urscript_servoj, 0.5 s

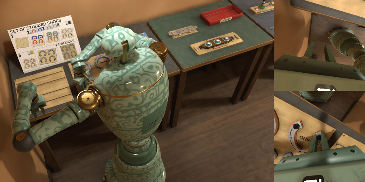R joints 103 -3 -110 92 -109 83 -129, 396 73 39, 0 0 -100, -32 95 0, 14. L joints 118 90 -109 128 127 -111 51, 343 400 126, 0 0 -100, -38 -93 1, 35. Torso joints 314. Base. Camera -628 595 1303, 46 -45 -77, -70 -71 -1
servoj([1.7979, -0.0487, -1.9195, 1.6046, -1.9083, 1.4407, -2.2568]) # right
rq_move(224) # right
servoj([2.0656, 1.5778, -1.9027, 2.2355, 2.2173, -1.9379, 0.8981]) # left
rq_move(175) # left
set_torso([0.314])
set_base([0.000, 0.000, 0.0000])

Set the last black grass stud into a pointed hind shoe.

servoj([1.7096, -0.0138, -1.8214, 1.6055, -2.0393, 1.5599, -1.1517]) # right
rq_move(237) # right
servoj([2.0692, 1.5789, -1.8989, 2.2367, 2.2244, -1.9453, 0.9021]) # left
set_torso([0.312])
set_base([0.000, 0.000, -0.0003])
